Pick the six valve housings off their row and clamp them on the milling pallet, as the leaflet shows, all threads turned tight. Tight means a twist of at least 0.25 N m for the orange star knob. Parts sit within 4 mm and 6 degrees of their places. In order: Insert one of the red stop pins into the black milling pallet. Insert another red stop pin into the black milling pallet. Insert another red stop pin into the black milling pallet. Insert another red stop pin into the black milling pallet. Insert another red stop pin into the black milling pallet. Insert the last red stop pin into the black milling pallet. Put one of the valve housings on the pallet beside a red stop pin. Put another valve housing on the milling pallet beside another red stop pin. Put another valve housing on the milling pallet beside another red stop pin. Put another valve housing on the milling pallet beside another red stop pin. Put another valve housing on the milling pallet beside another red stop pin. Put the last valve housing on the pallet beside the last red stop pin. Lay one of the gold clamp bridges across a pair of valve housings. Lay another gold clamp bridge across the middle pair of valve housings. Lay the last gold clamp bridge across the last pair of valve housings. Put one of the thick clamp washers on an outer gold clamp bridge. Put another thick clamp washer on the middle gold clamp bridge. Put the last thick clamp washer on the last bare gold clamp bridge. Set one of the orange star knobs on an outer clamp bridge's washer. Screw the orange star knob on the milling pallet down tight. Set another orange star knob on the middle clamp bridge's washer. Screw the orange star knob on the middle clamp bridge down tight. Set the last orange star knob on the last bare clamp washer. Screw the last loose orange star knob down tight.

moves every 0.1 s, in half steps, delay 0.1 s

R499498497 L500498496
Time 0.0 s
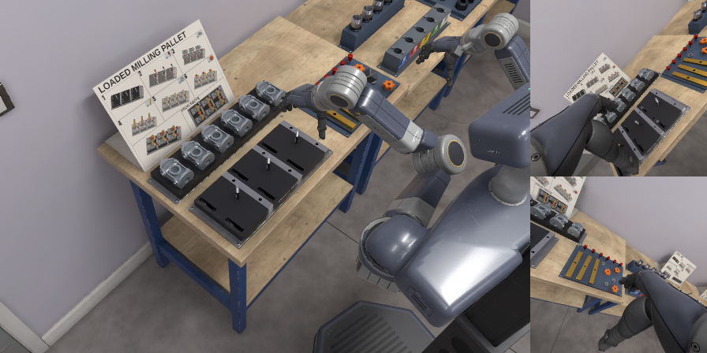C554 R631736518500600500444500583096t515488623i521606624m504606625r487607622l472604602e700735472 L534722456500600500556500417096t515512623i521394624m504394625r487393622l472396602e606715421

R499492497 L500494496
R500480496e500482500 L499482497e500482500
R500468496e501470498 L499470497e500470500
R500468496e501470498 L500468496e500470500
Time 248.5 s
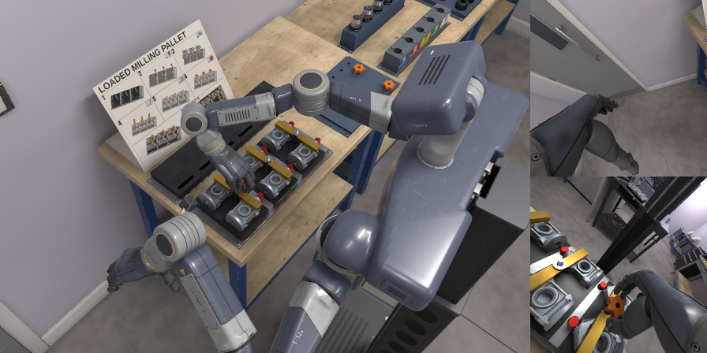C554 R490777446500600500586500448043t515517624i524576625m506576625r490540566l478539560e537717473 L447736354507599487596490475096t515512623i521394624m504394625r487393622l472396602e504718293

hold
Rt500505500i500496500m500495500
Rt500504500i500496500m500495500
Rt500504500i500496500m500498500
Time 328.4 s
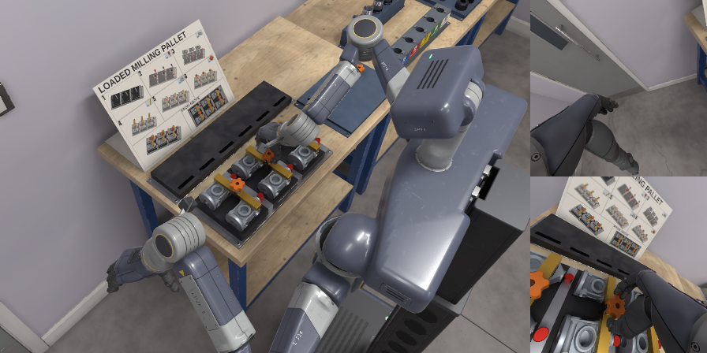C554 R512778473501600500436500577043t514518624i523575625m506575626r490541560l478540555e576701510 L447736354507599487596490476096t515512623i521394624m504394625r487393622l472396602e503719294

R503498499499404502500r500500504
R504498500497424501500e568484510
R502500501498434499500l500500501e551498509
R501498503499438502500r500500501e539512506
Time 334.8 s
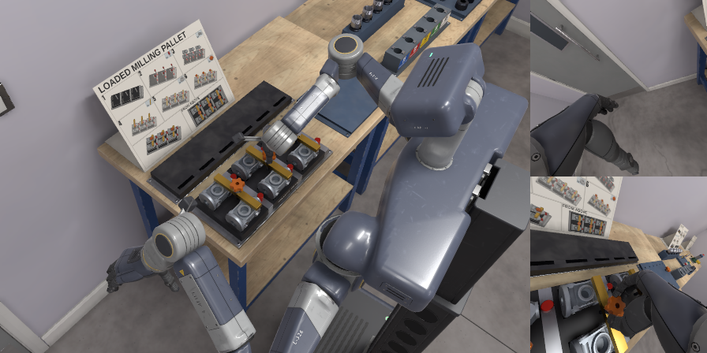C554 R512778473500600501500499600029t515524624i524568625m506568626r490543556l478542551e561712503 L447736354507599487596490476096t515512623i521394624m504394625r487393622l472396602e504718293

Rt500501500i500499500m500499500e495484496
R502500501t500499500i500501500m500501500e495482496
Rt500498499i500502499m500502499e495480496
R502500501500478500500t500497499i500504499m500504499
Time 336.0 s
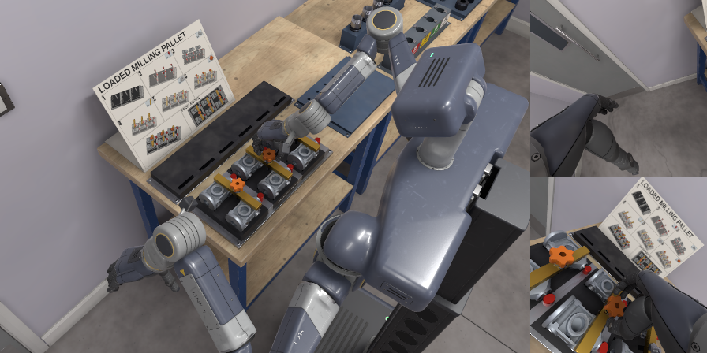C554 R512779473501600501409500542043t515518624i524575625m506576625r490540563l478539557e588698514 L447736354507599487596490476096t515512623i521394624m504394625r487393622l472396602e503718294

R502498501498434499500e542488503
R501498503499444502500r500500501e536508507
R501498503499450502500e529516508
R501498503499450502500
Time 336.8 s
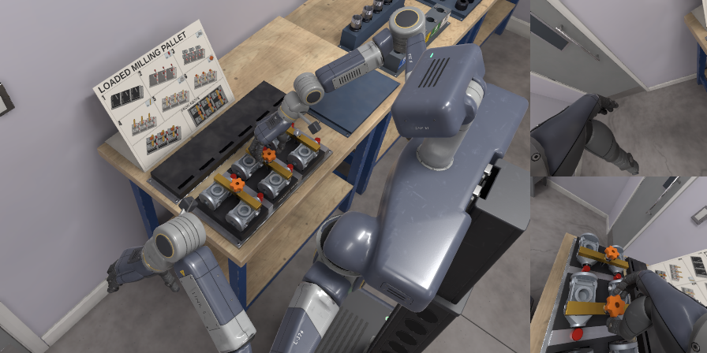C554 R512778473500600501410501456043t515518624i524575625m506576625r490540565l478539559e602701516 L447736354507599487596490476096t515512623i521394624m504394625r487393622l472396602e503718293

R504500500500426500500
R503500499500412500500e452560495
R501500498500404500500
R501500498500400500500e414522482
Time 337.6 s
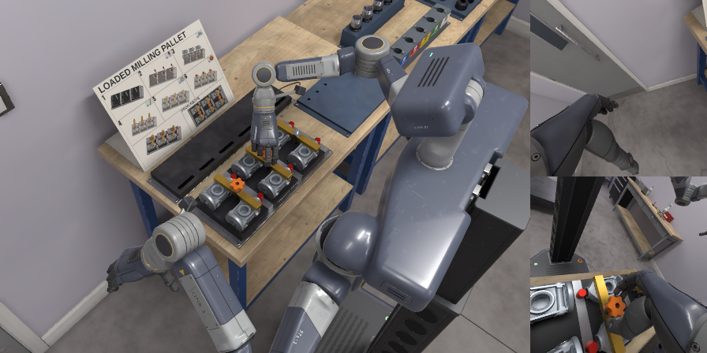C554 R512778473500600499517499401043t515518624i524575625m506576625r490540565l478539559e579719512 L447736354507599487596490476096t515512623i521394624m504394625r487393622l472396602e504718293

R502498501503442499500
R502498501502480501500
R504500502502496501500
hold
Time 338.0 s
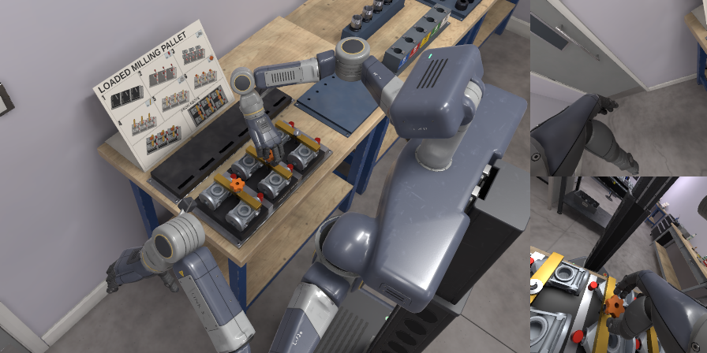C554 R512778473500600499558500418043t515518624i524575625m506576625r490540565l478539559e567717506 L447736354507599487596490476096t515512623i521394624m504394625r487393622l472396602e503718293

Rt500504501i500496500m501496500
Ri500495500m501495500
Rt500504500i500495500m500495500
Rt500505500i500495500m500495500
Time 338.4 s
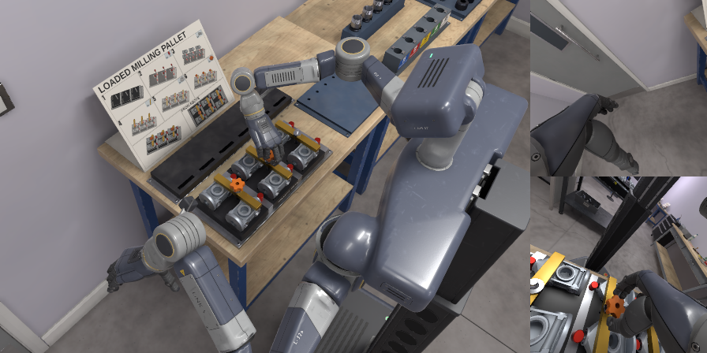C554 R512778473500600500558500419037t515520625i524572625m507573625r490540565l478539559e567717506 L447736354507599487596490476096t515512623i521394624m504394625r487393622l472396602e503718293

Rt500505500i500495500m500495500
Rt500499500i499500500m500495500
R504498502500508500500t501505499i499497499m500498499
R502500501500542500500t502514496i499493498m500495497r500501498l501500498
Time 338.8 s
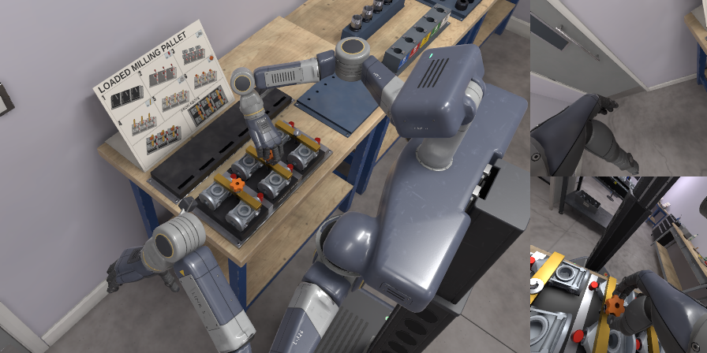C554 R512778473500600500558500419032t515522625i524569626m506569626r490540565l478539559e567717506 L447736354507599487596490476096t515512623i521394624m504394625r487393622l472396602e503718293

R502500501500578500500t502522494i499490497m499491496r500500497e569512532
R504498502499596502500t502522494i499489497m499490496r500500497l501500497
R504498502499600502500r500500497e592504533
R504498502500600500500r500500497l501500498
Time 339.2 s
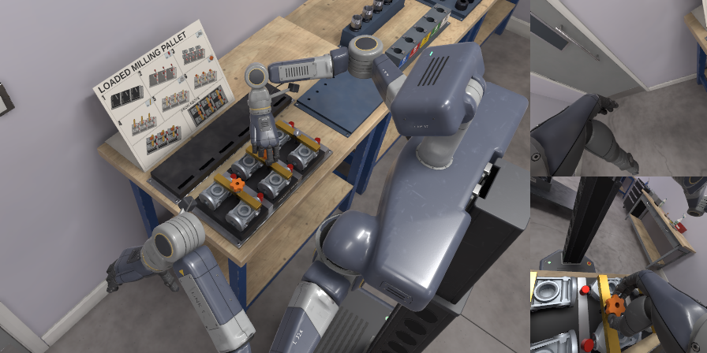C554 R512779473500600500513500401029t514524624i524568625m506569625r490540563l479539557e579719512 L447736354507599487596490475096t515512623i521394624m504394625r487393622l472396602e504718293

R504498502500600500500r500500497l500500498e587484520
R502498501501598503500t504521495r500500497l500500498
R502498501501594503500e557446509
R503498499499578502500m500490497r500501498l500501498e532420503
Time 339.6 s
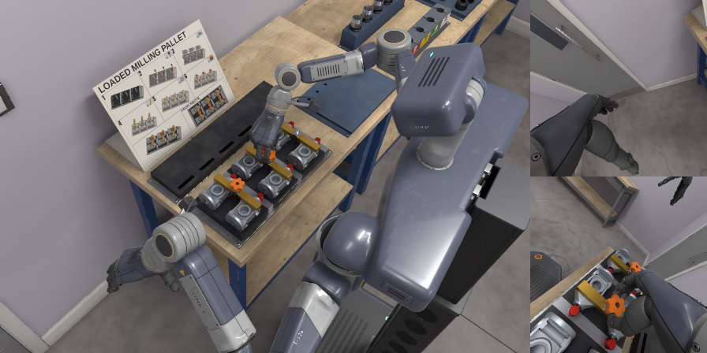C554 R512779473501600501442501419029t514524624i524568625m506568625r490540559l479540554e598716517 L447736354507599487596490476096t515512623i521394624m504394625r487393622l472396602e504718293

R503498499499562502500
R503500499500554500500
R503500499500552500500t503521494r500501499l500501498e491450492
R504500500500552500500e498496499
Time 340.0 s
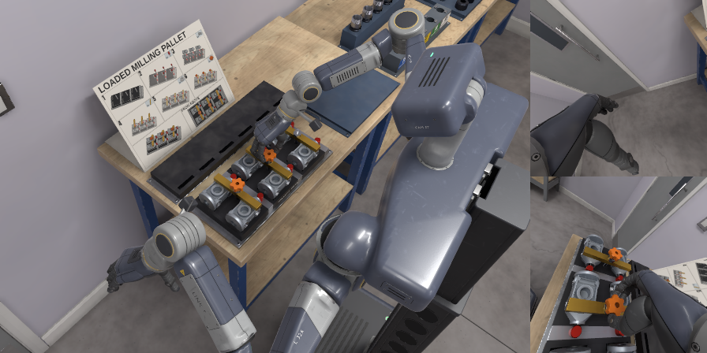C554 R512779473500600501409500458029t514524624i525568625m506568625r490541558l478541552e601699516 L447736354507599487596490476096t515512623i521394624m504394625r487393622l472396602e503718294

R505500498500554500500e507542509
R503500499500554500500t504521494r499501499
R503500499500560500500
R503500499500574500500
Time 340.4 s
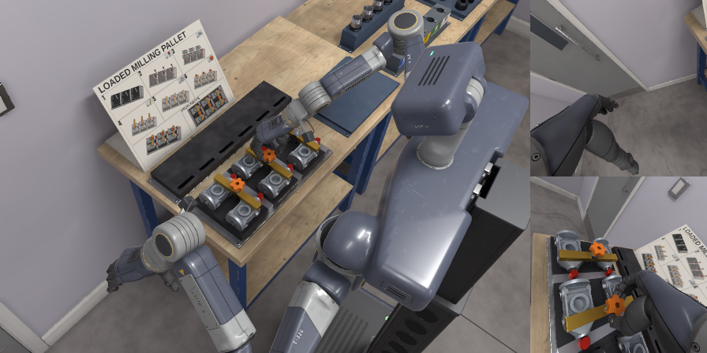C554 R512779473500600500400500495029t514524624i525568625m506569625r490542557l478541551e601703516 L447736354507599487596490475096t515512623i521394624m504394625r487393622l472396602e504718293

R503500499500588500500
R502500501500596500500e413544484
R500500500500600500500
R500498500503602499500e391536464
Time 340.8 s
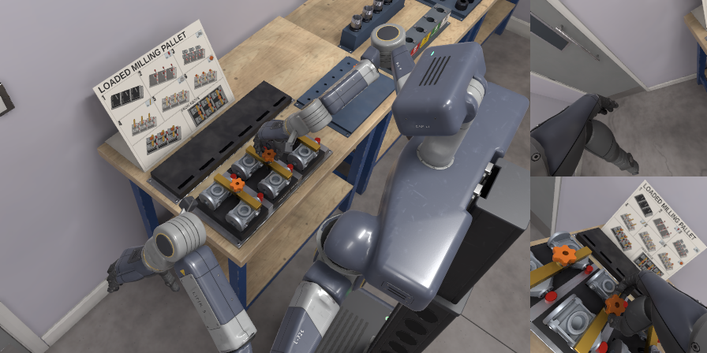C554 R512779473500600499416500554029t514524624i525568625m506568625r490542556l478541551e589713515 L447736354507599487596490476096t515512623i521394624m504394625r487393622l472396602e504718293

R502500501501602498500e397524456
R502500501501600498500e403486452
R503498499501592498500e414452452
R503498499503556499500
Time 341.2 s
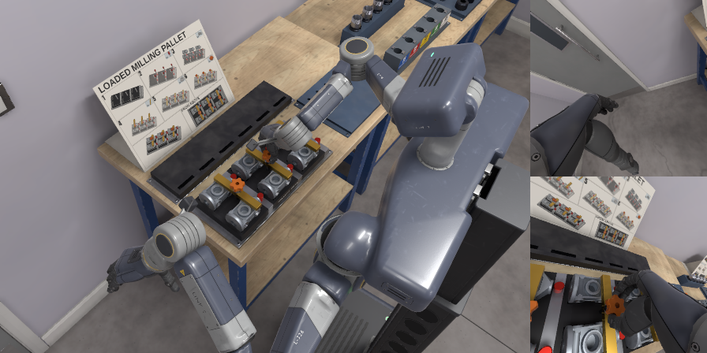C554 R512779473499600499476500597029t514524624i524568625m506568625r490542556l478541551e568717507 L447736354507599487596490476096t515512623i521394624m504394625r487393622l472396602e503718294

R502498501501520498500
hold
hold
Rt504516496i498493498m500493497r500501500e494488498
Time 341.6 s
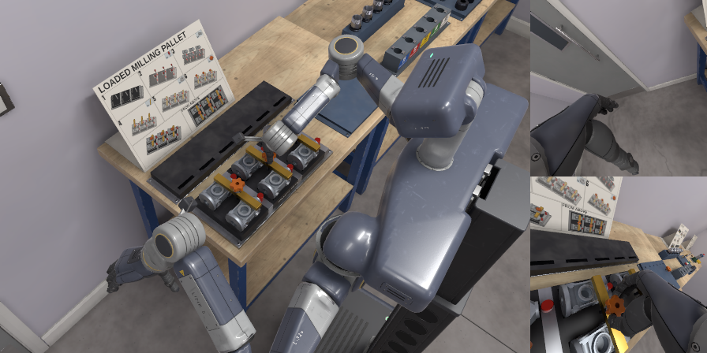C554 R512779473499600500500500600029t513524624i524568625m506568625r490542556l478541551e562713503 L447736354507599487596490476096t515512623i521394624m504394625r487393622l472396602e503718294

Rt501505499i500498499m500498499r500501500e493478495
Rt500499500i500501500m500501500r500499500
R502498501500494500500t500498500i500502500m500502500r500499500e502480501
R502500501500458500500t500497500i500503500m500503500e522468514
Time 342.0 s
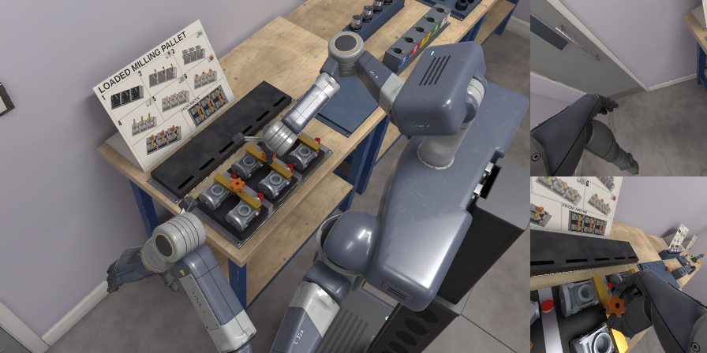C554 R512779473499600500500500600032t513522624i524569625m506569625r490542556l478541551e561710503 L447736354507599487596490475096t515512623i521394624m504394625r487393622l472396602e504718293

R504498502501418498500t500496500i500504500m500505500
R506498501501402498500t501496500i500505500m500505500r500498503l501498503
R506500501499398497500r500499506l501498505
R504500500498398499500t501499500l500499504e603476540
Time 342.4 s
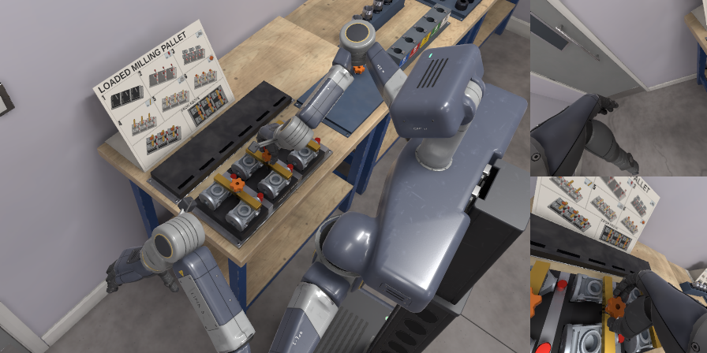C554 R512779473500600501452499588041t513518624i524573625m506574625r490541557l478541551e571703508 L447736354507599487596490476096t515512623i521394624m504394625r487393622l472396602e503718294

R504500500500400500500t501500500r500500503l500500505
R504500500500410500500r500500502e582468516
R504500502500420500500r500500502l501499503
R502498501497428501500r500500502l500500502e554488506
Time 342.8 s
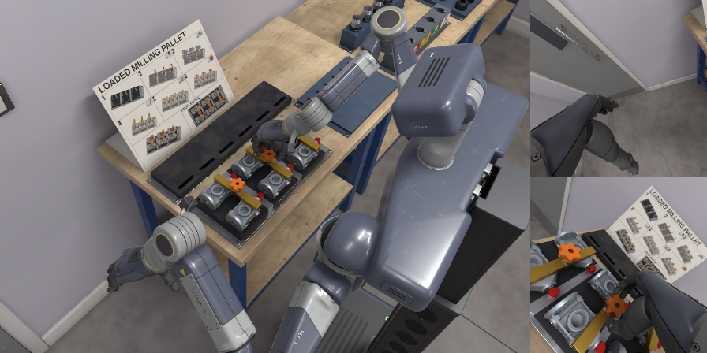C554 R513779473501600501405501533043t515517624i524575625m506576625r490540563l478539558e590697514 L447736354507599487596490476096t515512623i521394624m504394625r487393622l472396602e504718293

R502498501497438501500r500500502l500500501e544512508
R501498503497446501500r500500502e530514506
R501500503497448501500
R499500502499448502500e513530506
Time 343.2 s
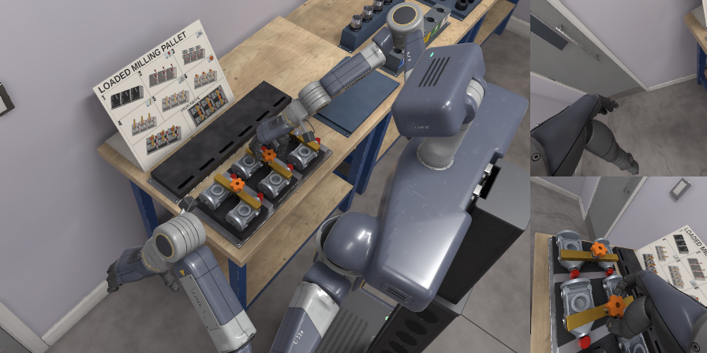C554 R513779473501600500401501485043t515517624i524575625m506576625r490540565l478539559e600696515 L447736354507599487596490476096t515512623i521394624m504394625r487393622l472396602e504718293

R499498502502446501500e519578512
R503498499500442500500e519612511
R504500500500440500500e502612501
R504500500500426500500
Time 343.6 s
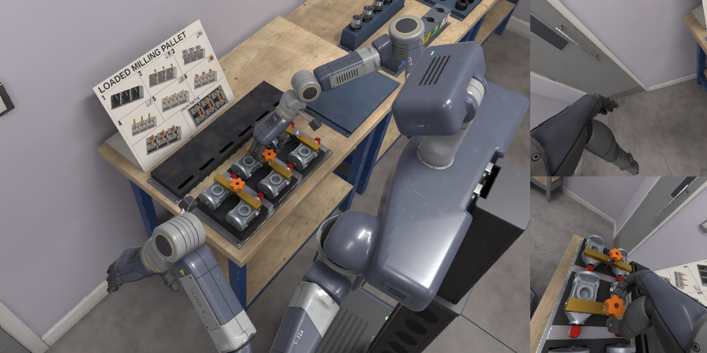C554 R512778473500600500415500447043t515517624i524575625m506576625r490540566l478539559e603710517 L447736354507599487596490476096t515512623i521394624m504394625r487393622l472396602e504718293

R503498499500410500500
R501498498500434500500
R501500498500472500500
hold
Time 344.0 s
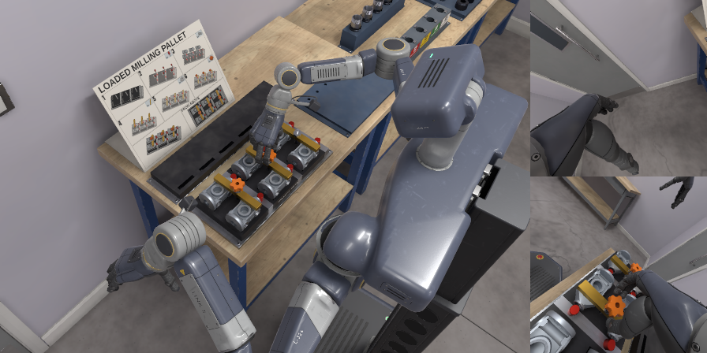C554 R512778473500600500455500411043t515517624i524575625m506576625r490540566l478539559e596724516 L447736354507599487596490476096t515512623i521394624m504394625r487393622l472396602e503718294

hold
hold
hold
hold
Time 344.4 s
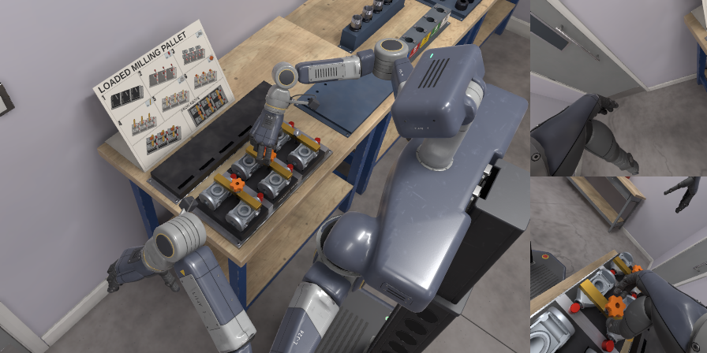C554 R513778473500600500457500410043t515517624i524575625m506576625r490540566l478539559e595724515 L447736354507599487596490476096t515512623i521394624m504394625r487393622l472396602e503718294

R500502500
hold
hold
hold
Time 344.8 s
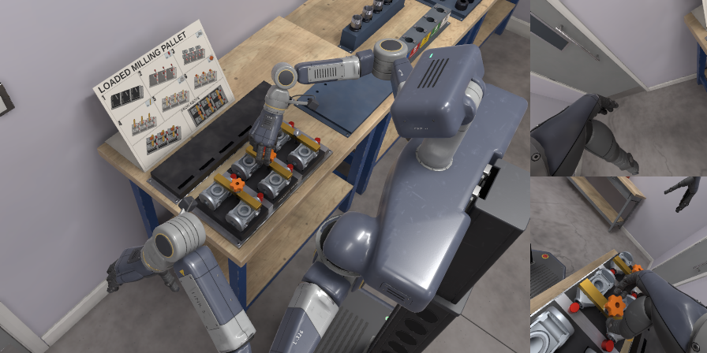C554 R512779473500600500457500410043t515517624i524575625m506576625r490540566l478539559e595724515 L447736354507599487596490476096t515512623i521394624m504394625r487393622l472396602e503718294

Rt500505500i500496500m500495500
hold
Rt500505500i500496500m500495500
Rt500504500i500496500m500495500
Rt500504500i500496500m500495500
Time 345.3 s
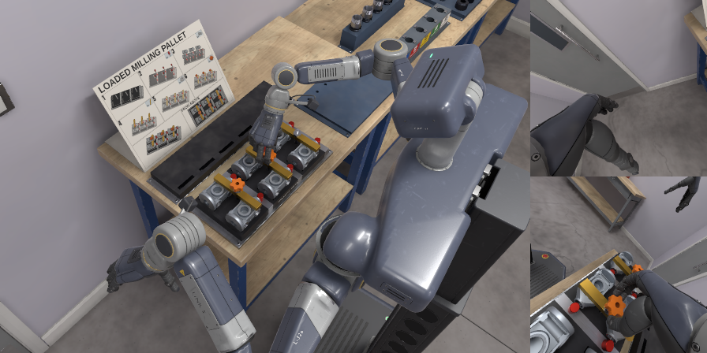C554 R512779473500600500457500410034t515522624i524571625m506570625r490540566l478539559e595724515 L447736354507599487596490476096t515512623i521394624m504394625r487393622l472396602e503718294

R502498501500508500500t500499500i500499500m500499500
R502500501502542501500t501515496i499494498m500493497r500500499l501500499e533486505
R504500502502578501500t503531490i498487497m499486494r500500497l501500497e551462509
R504498500499582502500t505541482i497481494m499481491e546442509
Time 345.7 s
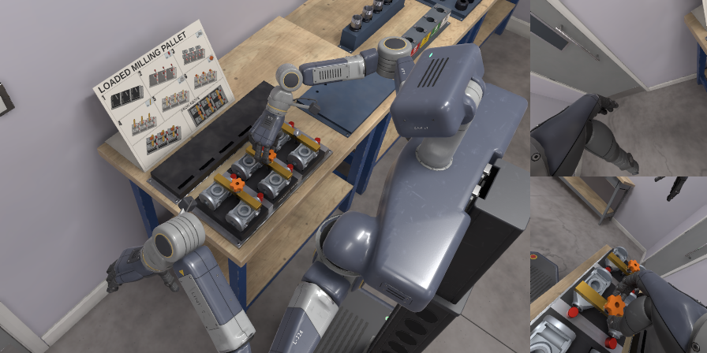C554 R512779473501600501439501421030t514524624i524569625m506568625r490540565l479539559e598723516 L447736354507599487596490476096t515512623i521394624m504394625r487393622l472396602e503718293

R504498500499572502500t506539483r500500497l501500497
R503498499500566500500t506539483i497479493m499479491r500500497e502430501
R501498498500562500500l501500498e488426497
R501498498500558500500r500500497l500500498
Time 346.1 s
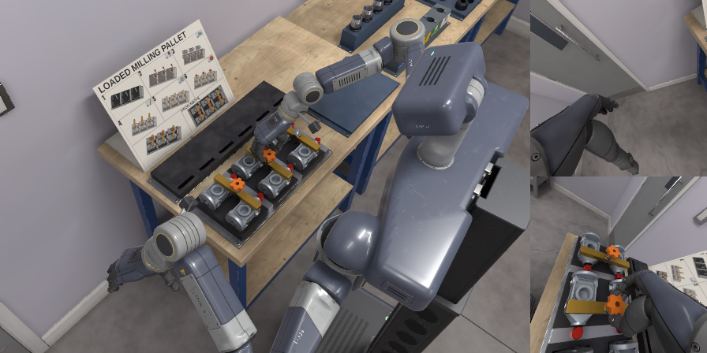C554 R512779473501600501407501464027t514526624i524569625m505567625r490540561l479539555e604709517 L447736354507599487596490476096t515512623i521394624m504394625r487393622l472396602e504718293

R503498497500556500500m501482492l500500498
R502498496499560502500
R501498498499574502500t507539483r500501498l500501498
R501498498500586500500
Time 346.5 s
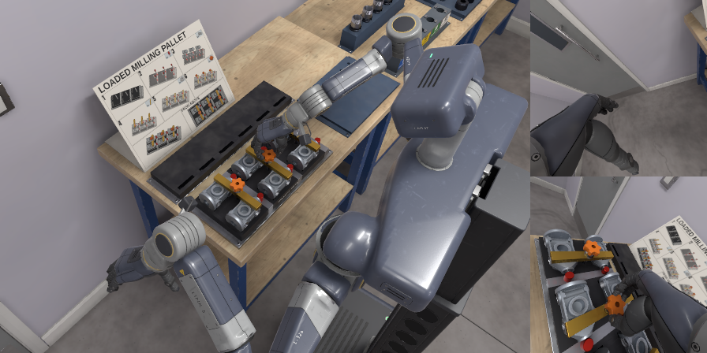C554 R513779473500600500400500508027t513526624i524569625m505567625r490540559l479539553e601705517 L447736354507599487596490476096t515512623i521394624m504394625r487393622l472396602e503718294

R499498497502596501500e414544487
R498498499502602501500r500501499l500501499e395534476
R498498499502604501500
R499496502501604498500t511540483r499501499l500501499e395542455
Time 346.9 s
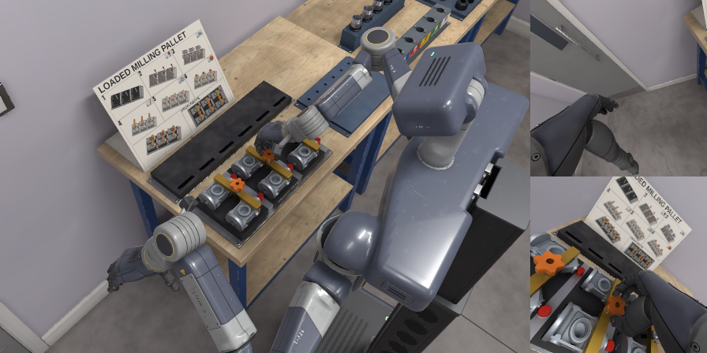C554 R512779473499600500430500572027t510526624i525567625m505567625r490541557l478541551e585715514 L447736354507599487596490476096t515512623i521394624m504394625r487393622l472396602e504718294

R501498503501604498500e401512451
R502498501501600498500t516540482m500480491r500501499e409470450
R504496502503566499500e443466466
R506496502501528498500t521540482i496483494r500501499
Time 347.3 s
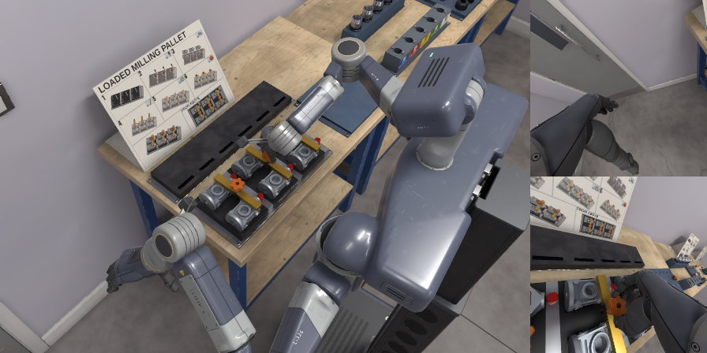C554 R512779473499600500494500600025t504527623i525565624m506568625r490542556l478542551e564716505 L447736354507599487596490476096t515512623i521394624m504394625r487393622l472396602e503718294

hold
Rt523540482m499478491
Rt518534488i497486496m499482493
Rt508513498i498495499m500493498e496486498
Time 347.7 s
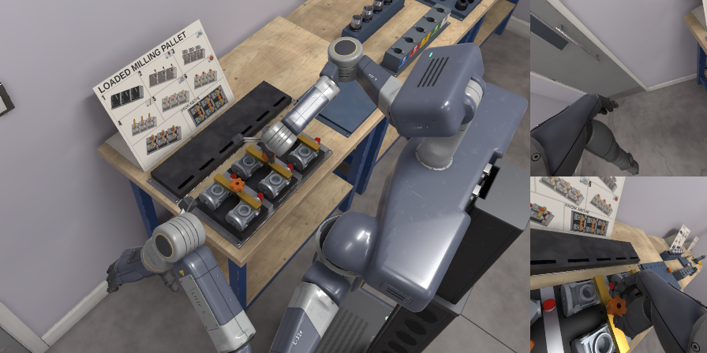C554 R512779473500600500499500600026t505526623i525565625m506568625r490543556l478542551e562715503 L447736354507599487596490476096t515512623i521394624m504394625r487393622l472396602e504718293

Rt499500500i499500500m500501500
Rt499498500i499502500m500502500e494482498
Rt500498500i500503500m500504500
Rt500497499i500503499m500504500e495482496
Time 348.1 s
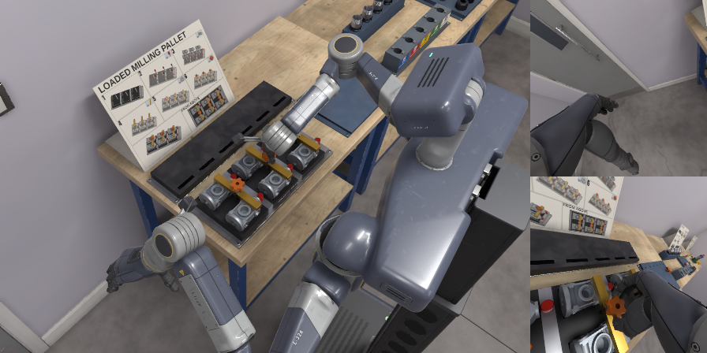C554 R512779473500600500500500600031t504523623i525568625m506570625r490543556l478542551e561712503 L447736354507599487596490475096t515512623i521394624m504394625r487393622l472396602e504718293

R503496499t505489500i500511500m500510500r500499502l500499501e495476496
R504478502t508487501i499513501m500511500r500498506l500498505e499462497
R508458508500498500500t508491501m500507500r500499505l500499504e507442499
R527460533500492500500t506497501i499504500r500499503l500500504e539432517
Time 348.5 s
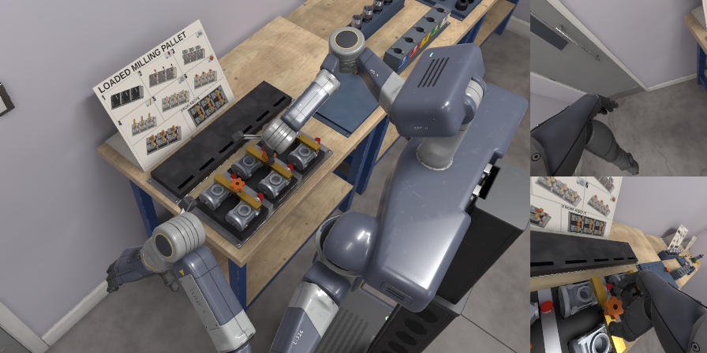C554 R512776473500600500500500600054t510512624i525580626m506581625r490541560l478540554e561706502 L447736354507599487596490475096t515512623i521394624m504394625r487393622l472396602e503718294

R549472563500486500500r500499505l501499504e577446538
R562484583500482500500l501499504e606462548
R566496590500480500500r500501503e623484549
R567500592500478500500r500500502e638510544
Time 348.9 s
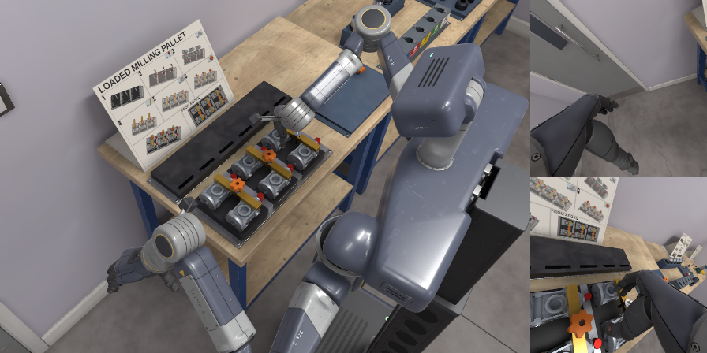C554 R523771487500600501489499599056t514511625i524582625m506582625r490540565l479539559e576694509 L447736354507599487596490476096t515512623i521394624m504394625r487393622l472396602e504718293

R566500590500478500500r500500501e647522533
R566500590500478500500e651536518
R566502590500480500500t501500500
R568506590500480500500
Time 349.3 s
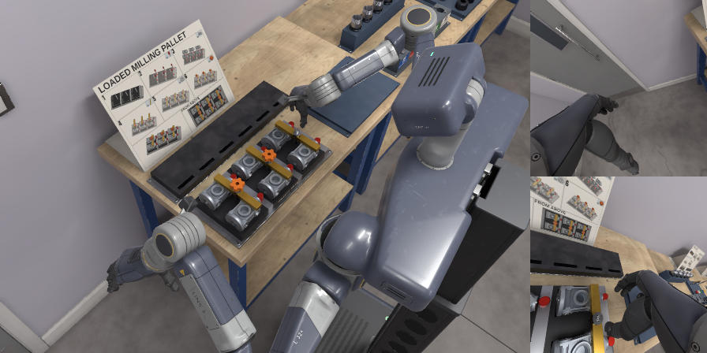C554 R536771507500600500472500596056t514511625i524582625m506582625r490540566l479539559e608698516 L447736354507599487596490476096t515512623i521394624m504394625r487393622l472396602e504718293

R568508590500480500500e627492468
R565508591502480501500e611488461
R566510590502478501500e593492457
R566512590500478500500e577496459
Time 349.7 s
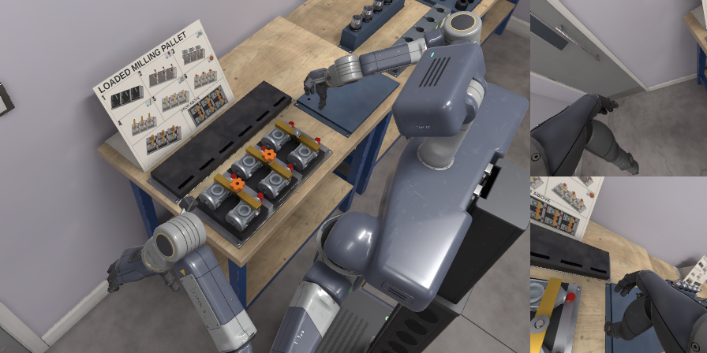C554 R551773527500600500458500591056t515511625i524582625m506582625r490540566l479539559e635698509 L447736354507599487596490476096t515512623i521394624m504394625r487393622l472396602e503718294

R566512590500480500500e557496464
R566512590500480500500e546498470
R564514589501478503500e532500477
R564516589501478503500e524512484
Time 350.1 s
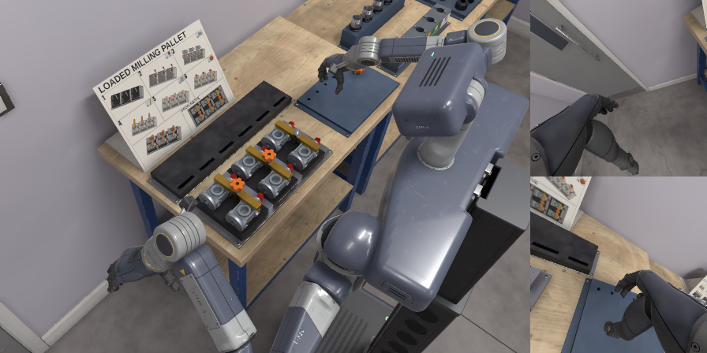C554 R565776547500600499444501583056t515511625i524582625m506582625r490540566l479539559e649697501 L447736354507599487596490476096t515512623i521394624m504394625r487393622l472396602e503718294

R566516590502478501500
R565518587503478499500
R565522587501478498500
R562522588500478500500
